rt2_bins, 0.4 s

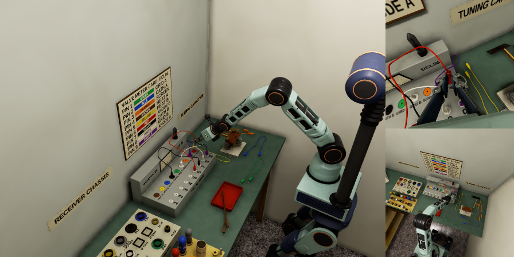R 700 51 151, 68 -9 -73, -10 -99 2, 11. Base. Camera -104 1265 1226, 47 -68 -56, -83 -56 0

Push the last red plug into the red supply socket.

0 128 128 109 131 124 127 255 128 128 128
